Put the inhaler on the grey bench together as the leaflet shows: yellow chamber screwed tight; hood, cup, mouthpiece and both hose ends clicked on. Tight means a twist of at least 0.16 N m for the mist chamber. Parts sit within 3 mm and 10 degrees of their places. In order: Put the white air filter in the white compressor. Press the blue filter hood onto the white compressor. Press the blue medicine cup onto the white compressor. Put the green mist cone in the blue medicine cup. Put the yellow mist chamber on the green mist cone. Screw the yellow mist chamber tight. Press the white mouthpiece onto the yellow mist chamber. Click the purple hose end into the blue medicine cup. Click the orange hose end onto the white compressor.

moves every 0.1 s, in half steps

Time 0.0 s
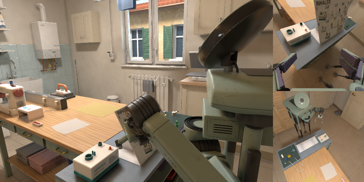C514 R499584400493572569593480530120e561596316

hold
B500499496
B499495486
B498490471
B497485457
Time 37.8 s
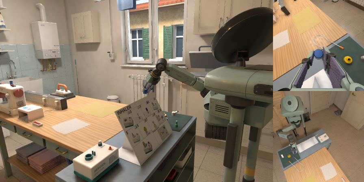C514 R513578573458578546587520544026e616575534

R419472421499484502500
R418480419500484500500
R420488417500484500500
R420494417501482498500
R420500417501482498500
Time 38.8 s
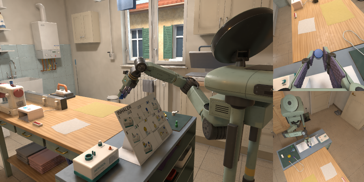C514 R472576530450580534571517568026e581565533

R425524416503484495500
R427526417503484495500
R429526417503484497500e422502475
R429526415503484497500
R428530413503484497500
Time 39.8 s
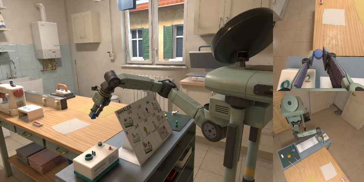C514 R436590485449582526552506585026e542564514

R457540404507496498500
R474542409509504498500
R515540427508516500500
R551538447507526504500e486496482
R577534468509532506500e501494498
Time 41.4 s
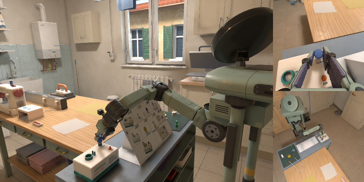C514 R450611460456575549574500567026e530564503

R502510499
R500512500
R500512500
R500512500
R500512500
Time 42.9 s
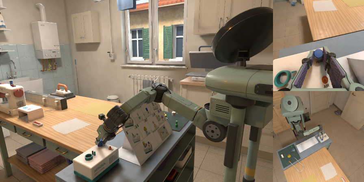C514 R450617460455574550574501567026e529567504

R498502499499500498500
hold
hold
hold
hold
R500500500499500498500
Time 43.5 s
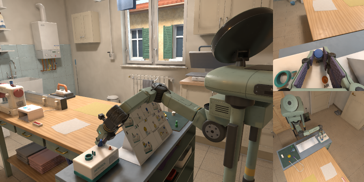C514 R450617460456575549575500567026e529567504

R500496500
hold
hold
R500496500500500500511
hold
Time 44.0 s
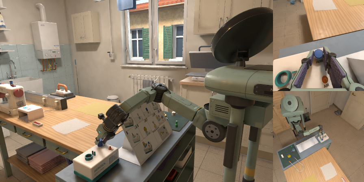C514 R450617460456575549575500567031e529567504

hold
hold
R500496500
R500488500
R500476500
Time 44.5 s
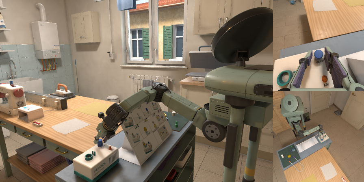C514 R450615460456576549575500567037e530566504

R500468500
R500468500500500500515
R500476500
R500488500
hold
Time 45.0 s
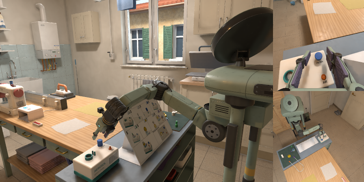C514 R450609460456576549575500567052e530563503

hold
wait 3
R499500502
R494498507500502500500
R487494517498506499500
R478490529496510499500
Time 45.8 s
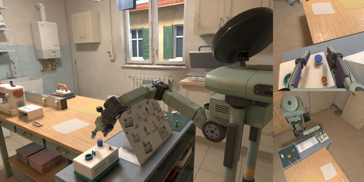C514 R448608463458576549576500565052e530563503

R472488544496514501500
R464484559493520502500
R460482574493524502500
R459480586491526502500
R462478599491530502500
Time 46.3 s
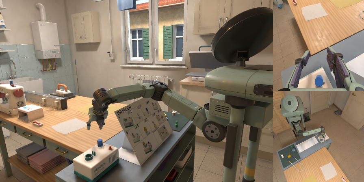C514 R438604481467579551588505548052e530564503

R464476615489534503500
R471476625488534505500
R479476637488536505500
R490478642490538506500
R501480647490540506500
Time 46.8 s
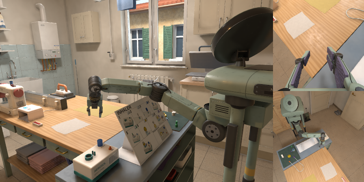C514 R432598514482584551598511516052e530566503

R513484646488538505500
R525486647488538507500
R536488638490536508500
R546490632492536506500
R550492617492532506500
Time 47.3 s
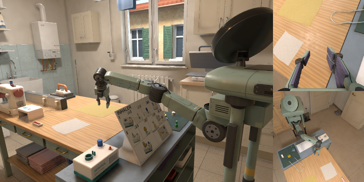C514 R441595550494589545597516482052e529567504

R553494605494530507500
R554496593494528507500
R551498580495524505500
R547500564495520505500
R537500547497516503500
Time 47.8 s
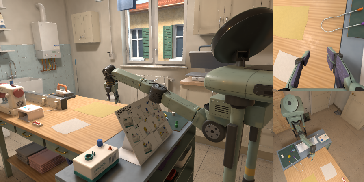C514 R454594571499591540590519460052e529568504

R530500537499512502500
R516500519499506502500
R508500508
hold
hold
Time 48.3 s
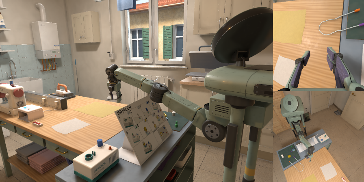C514 R457594575499592540588520457052e530568506

R498500499
hold
R499500502
R503502505501498498500
R505504512501494498500
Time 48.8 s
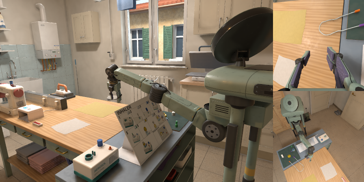C514 R457594576499592540589519458052e529568505

R509504519500490500500
R514506526500486500500
R519506532501482498500
R521508537499480498500
R527510540498476499500
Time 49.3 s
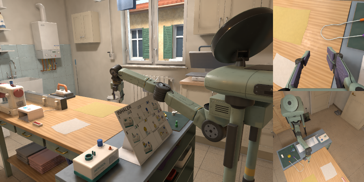C514 R462596583495592539594518471052e536568512

R534512544500474500500e563496550
R542512546502470499500
R547510543501468498500
R551512540500466500500
R560514540502464501500
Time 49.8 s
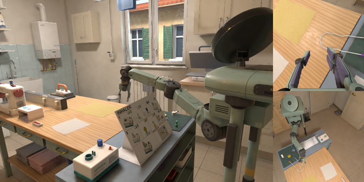C514 R473599595485591538599517499052e554568525

R567516536502462501500e602502545
R569514528502460501500e604498536
R575512522504460501500e610500531
R581512513504460501500e614504524
R586514504506460502500e620502515
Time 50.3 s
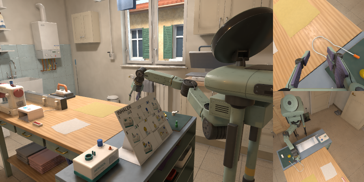C514 R493603601472590534593517534052e582569534

R588514496506460502500e620502507
R588512486508460502500e620504498
R587510477508460502500e617504489
R589512469508462502500e619504480
R587510461507464504500e615504472
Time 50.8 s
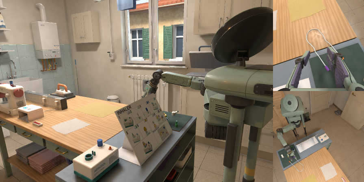C514 R516606595459586529575514565052e614569533

R583512453509466504500e609502464
R578510448510466503500e602504458
R572510445510468503500e595504455
R565510443509472504500e585504452
R559510441509474504500e580504449
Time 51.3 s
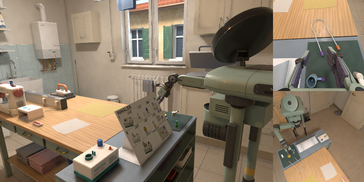C514 R535609581448582524553508584052e641570521

R553508441508476502500e569504450
R548508442508478502500e561504450
R541508447508480502500e551504454
R534508451508484502500e545502456
R528506456506486502500e537500460
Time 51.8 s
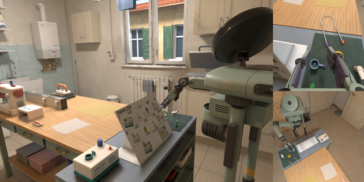C514 R545610568443579522539503592052e657571508

R522506462504488501500e529500466
R518504470502490501500e524502473
R512504478501492502500e515504481
R507502487
R502502492500498500500
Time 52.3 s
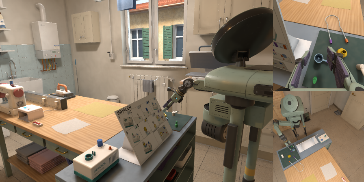C514 R549611561440578520531500595052e663571502

R501500498
hold
hold
R500502500
R500508500
R500518500
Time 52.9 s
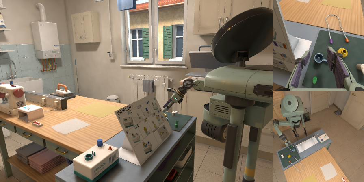C514 R549612561440578519531500595052e663571502

R500528500
R502534501
R502528501
R500518500
hold
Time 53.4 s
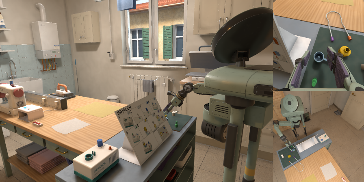C514 R550619561440578519531500595052e664574502

hold
hold
R502510501
R501522502502500501500
R501532502
R502536501
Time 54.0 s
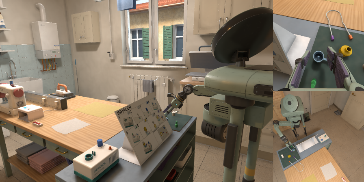C514 R550623561440578520531500595052e664575502

R502538501
R500536500
R500528500
R500520500
R500510500
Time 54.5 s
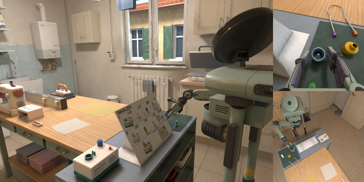C514 R550631561440577520531499595052e664578503

hold
hold
R500500500500502500460
R500500500500502500460
R502500501500500500460
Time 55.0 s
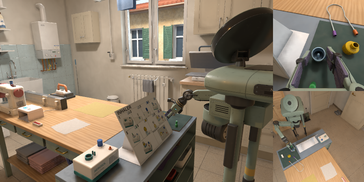C514 R550631561440577520532500595049e664578503

R502500501500500500460
R500500500500500500461
hold
R500498500
R500492500
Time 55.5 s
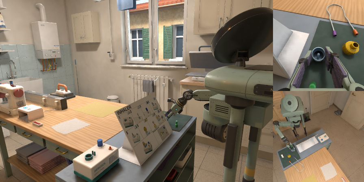C514 R550631561440578520532499595039e664578503

R500482500
R500472500
R500466500
R500472500
R500482500
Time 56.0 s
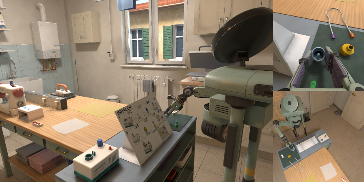C514 R550625561440578520532499595038e664576502

hold
hold
R500500500
hold
R500498500
R500486500
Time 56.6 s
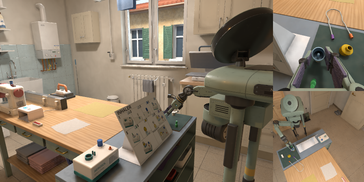C514 R550623561440577520532500595038e664576502

R500470500
R501442504501502498500
R499418510503506497500
R499398518507512496500e482452497
R500392525510516494500e478460505
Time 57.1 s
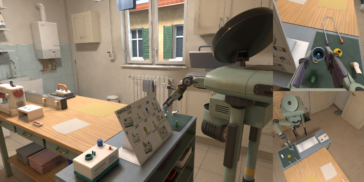C514 R550607563443578525536497593038e662568501

R501388537515522491500e473470516
R499392545519528491500e466478526
R495398550523534492500e460482535
R487396548525536492500e450482543
R462404525520530495500e436486554
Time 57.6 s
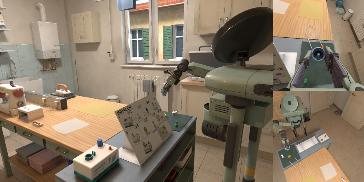C514 R548577575460575552559477578038e653562508

R436416498513520497500e424494563
R419432470506508500500e414502566
R411448452499498502500e413506562
R408460441495492503500e416502550
R410470435491488504500e423488534
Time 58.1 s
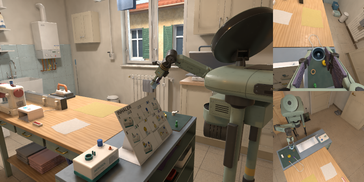C514 R527562565461574554561477576038e632561523

R407474428489484503500e426484524
R408478426488482505500e418500530
R410484427488482505500e418506530
R410488425488482507500e425498520
R414488419488482507500e431488509
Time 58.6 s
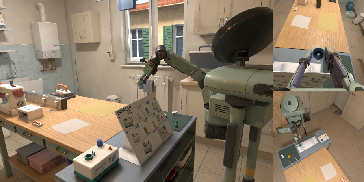C514 R504557545450578539549488586038e611560529

R417490416490484508500e435488504
R419494415490486506500e431492505
R421498413492486506500e419510510
R426502412492486506500e419512508
R427506408493488504500e426502499
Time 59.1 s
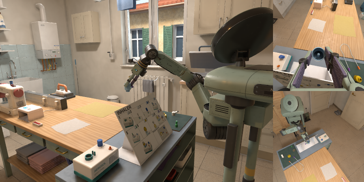C514 R483556523442578526538498592038e592559531

R430508405495490505500e430494492
R436508405497490505500e421510494
R439514401497492503500e418512491
R443518400497494503500e426498483
R446520399498496501500e432490476
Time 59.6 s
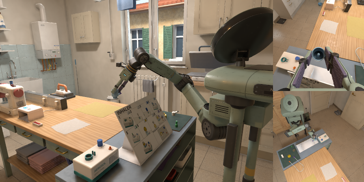C514 R467560497439577520532501595038e572559528

R450522398498496501500e421508477
R453528397e416510472
R457530398500498500500e427498464
R461532397e435488458
R463536395e425502455
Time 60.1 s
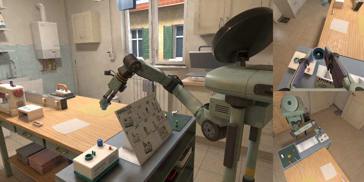C514 R456567470439577519531501595038e553558519

R462542401501500498500e417518453
R463548404e422516449
R465554404502500499500e433510447
R468558409
R470568418
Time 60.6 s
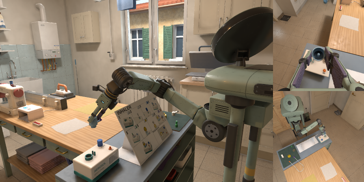C514 R447581445440577520531500595038e534561505

R472580426
R478588441
R484584459
R492576475501500498500
R497562487
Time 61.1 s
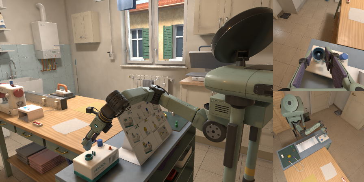C514 R442602433440578520531499595038e524568498

R499544496
R500526500
R501512502
hold
hold
hold
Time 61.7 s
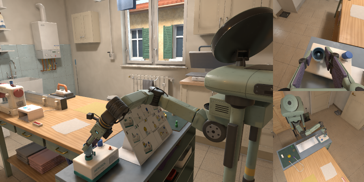C514 R443607433440578520531499595038e524571499

R498502499
R498506499
R501508498499500502500
R501510498
R500512500
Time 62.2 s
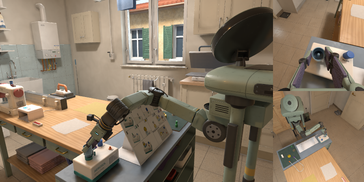C514 R442609433440577520531500595038e524571499

R500512500
R500514500
R498516501
R500512500
R500512500
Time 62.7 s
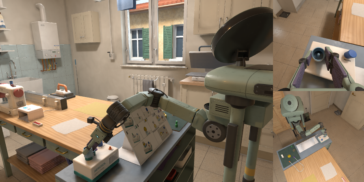C514 R443612433440577520531500595038e523573500

R500514500
R498518499
R498522499
R498528499
R498532501
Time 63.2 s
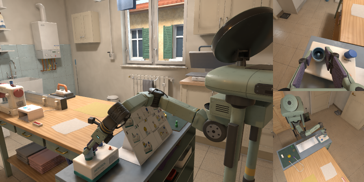C514 R443612433438576520531500595039e523573500

R498534499
R498504499501500498500
R498504499499500496500
hold
hold
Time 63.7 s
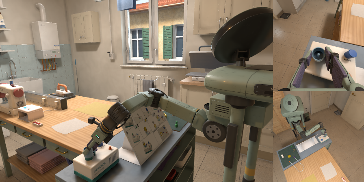C514 R443612433439576520531500595038e524573500

hold
hold
R498500499501498496500
R498496499
hold
R498494499
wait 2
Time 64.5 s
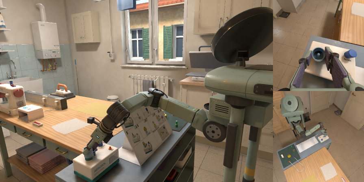C514 R443612433440577520532500595038e523573500

R500500500500500500500
hold
hold
hold
R500500500500500500512
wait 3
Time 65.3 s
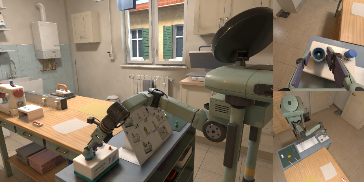C514 R443612433440577520532500595051e523573500

R500494500
R498480499500498500500
R500464500
R506446502
R523438508498500501478
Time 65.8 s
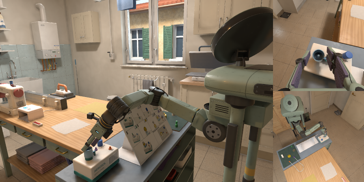C514 R443605433440577520531500595051e524570499

R549432517491500502500
R572434525487500501500
R583432530487500501500
R587436529487500503500
R593438533485502502500
